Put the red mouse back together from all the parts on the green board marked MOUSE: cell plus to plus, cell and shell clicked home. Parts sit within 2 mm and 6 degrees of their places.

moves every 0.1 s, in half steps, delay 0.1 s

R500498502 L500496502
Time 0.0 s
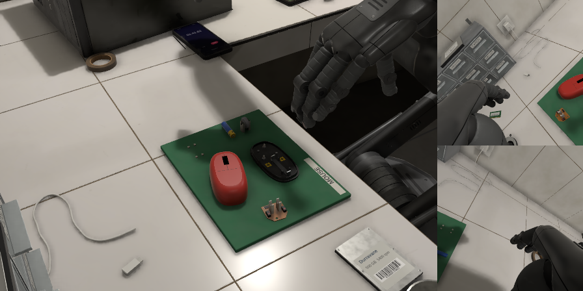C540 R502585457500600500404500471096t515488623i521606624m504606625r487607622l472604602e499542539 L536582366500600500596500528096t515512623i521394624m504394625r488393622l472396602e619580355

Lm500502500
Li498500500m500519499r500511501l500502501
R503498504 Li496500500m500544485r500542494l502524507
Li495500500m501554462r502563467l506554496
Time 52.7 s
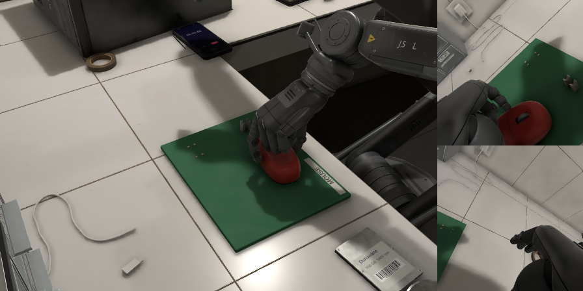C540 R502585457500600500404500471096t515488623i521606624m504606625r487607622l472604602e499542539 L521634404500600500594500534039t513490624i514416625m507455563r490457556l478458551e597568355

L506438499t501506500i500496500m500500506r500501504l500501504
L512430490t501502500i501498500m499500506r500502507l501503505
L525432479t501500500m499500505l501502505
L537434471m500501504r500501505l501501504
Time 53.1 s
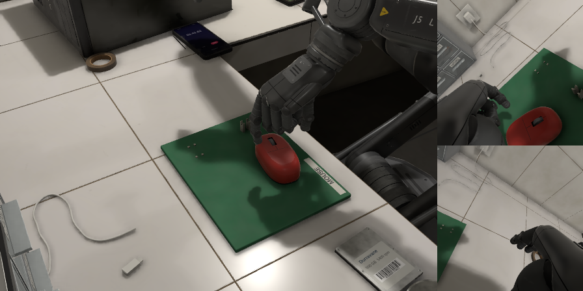C540 R502585457500600500404500471096t515488623i521606624m504606625r487607622l472604602e499542539 L523622402500600500594500534048t515496624i515411625m506456571r490459562l478461556e601565354

L545438466r500500502
L539450469r500500501l500500502
L530462476m500500501r500500501
L516478487
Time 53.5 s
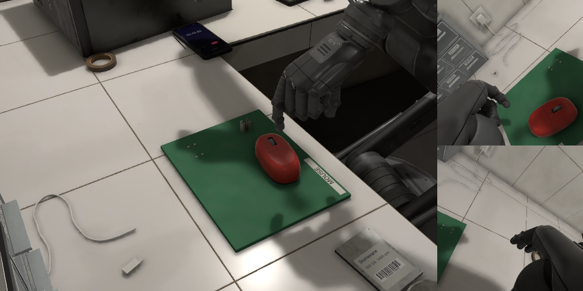C540 R503585457500600500404500471096t515488623i521606624m504606625r487607622l472604602e499542539 L531610395500600500594500534047t515496624i515411625m507457574r490460565l479461559e615565354

hold
hold
hold
hold
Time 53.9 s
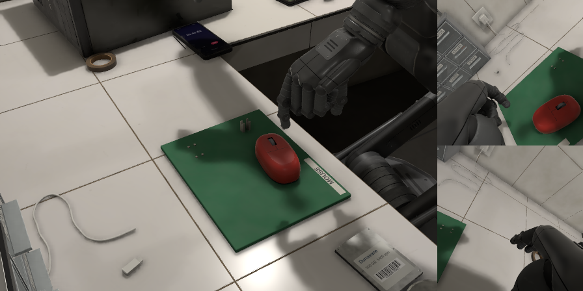C540 R502585457500600500404500471096t515488623i521606624m504606625r487607622l472604602e499542539 L532609394500600500594500534047t515496624i515411625m506457574r490460566l478461559e619566355

hold
hold
hold
hold
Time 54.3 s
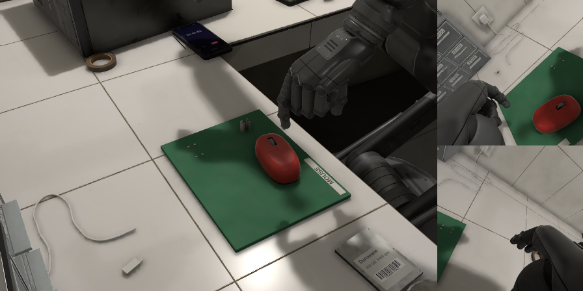C540 R502585457500600500404500471096t515488623i521606624m504606625r487607622l472604602e499542539 L532609394500600500594500534047t515496624i515411625m506457574r490460566l478461559e619566355

hold
hold
hold
hold
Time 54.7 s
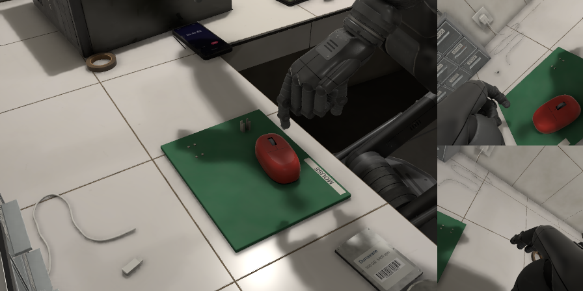C540 R502585457500600500404500471096t515488623i521606624m504606625r487607622l472604602e499542539 L532609394500600500594500534047t515496624i515411625m506457574r490460566l478461559e619566355

done
